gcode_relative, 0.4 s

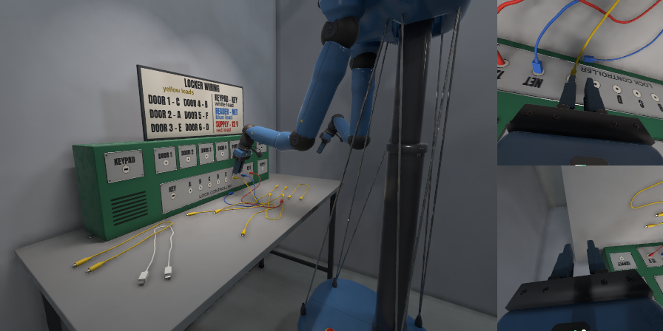R 351 -450 989, 46 7 -88, -15 99 0, 28. L 606 103 928, 38 3 -92, -8 100 0, 19. Base. Camera -133 1027 1157, 57 -80 -17, -81 -58 -2

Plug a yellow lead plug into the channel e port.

T2 G91 G1 X-21.6 Y92.6 Z-9.6 A0.0 B3.0 C30.0 S19.2
M100 (base) -0.3 0.0 0.0
